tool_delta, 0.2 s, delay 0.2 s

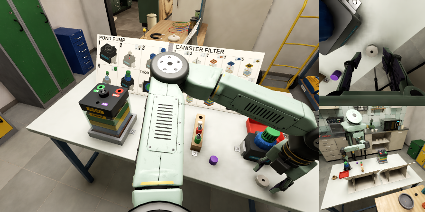R 354 508 197, 0 100 0, 46 0 -89, 57. Base. Head 0 44. Camera 558, 0 69 73, 100 0 0

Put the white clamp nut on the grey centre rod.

R500499503500500500500 B500500500
